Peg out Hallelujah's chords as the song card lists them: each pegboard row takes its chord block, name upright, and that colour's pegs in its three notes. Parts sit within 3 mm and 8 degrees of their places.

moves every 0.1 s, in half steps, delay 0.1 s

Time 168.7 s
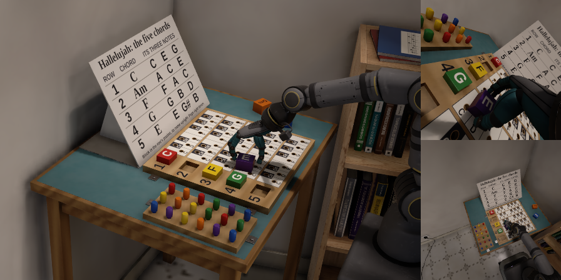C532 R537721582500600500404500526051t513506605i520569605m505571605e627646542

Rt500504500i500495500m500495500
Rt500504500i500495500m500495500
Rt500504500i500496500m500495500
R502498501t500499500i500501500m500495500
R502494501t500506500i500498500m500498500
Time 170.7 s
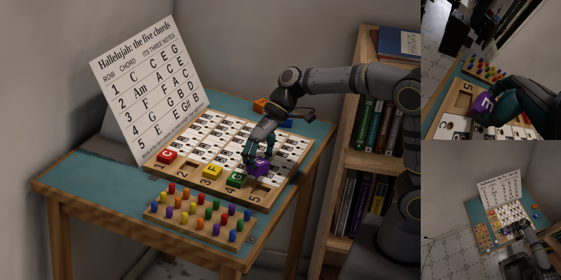C532 R543713565499599487426490434039t513511604i520562605m506563605e619648545

R514524461489442498500
R511530469494462498500
R507526483
hold
R501506498
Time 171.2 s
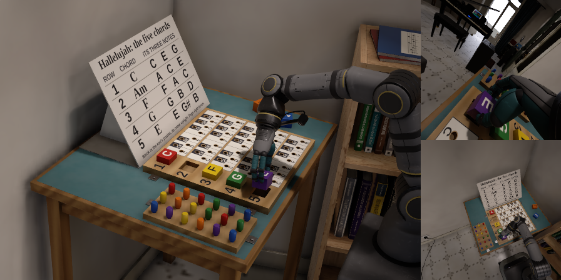C532 R546718558506598482456486411039t513511604i520562605m506563605e611651547

hold
hold
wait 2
R498502499496502495500
R495504497494506491500
R495506497
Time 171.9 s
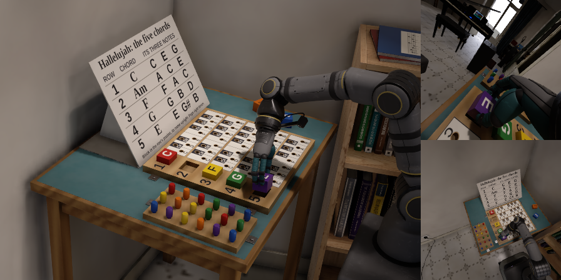C532 R546719557507598481455486412039t513511604i520562605m506563605e610651547

R496508499496504495500
R499508502
R499508502
R498506506
R496504509e488506497
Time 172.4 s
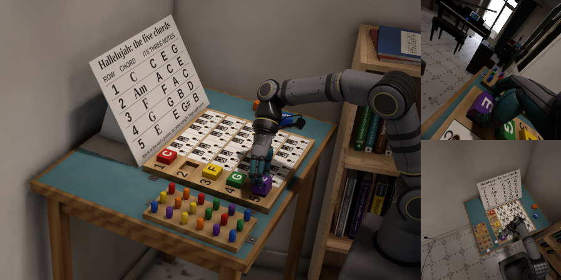C532 R545720557510597478453485413039t513511604i520562605m506563605e609652547

R496504509503500502500
R498504506509500504500
R503504499517500507500
R503506495522500510500
R504510493527500510500
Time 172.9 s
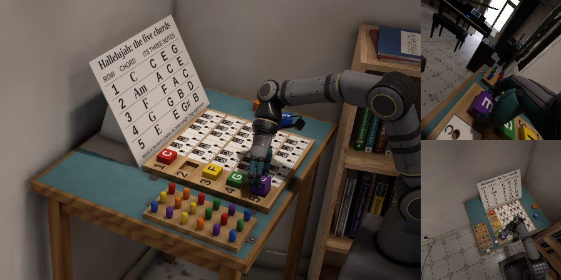C532 R545722558508598482453488413039t513511604i520562605m506563605e608652546

R504514491525500509500
R503516492
R501514496
R501510498
hold
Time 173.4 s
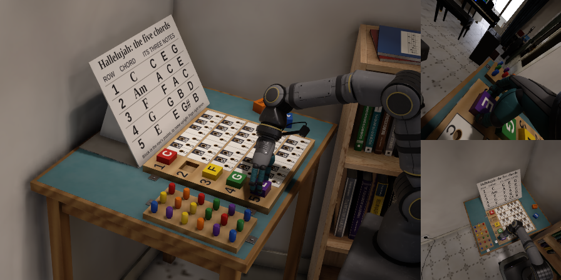C532 R545724557503600496453498412039t513511604i520562605m506563605e614649544

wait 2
Rt501509499i500495499m499496499
R500498500t501500500i500499500m500499500
Rt500499500i500501500m500501500
R499494502t500499500i500502500m500502500
R499478502t500499500i500503500m500503500
R499458502t500501500i500501500m500501500
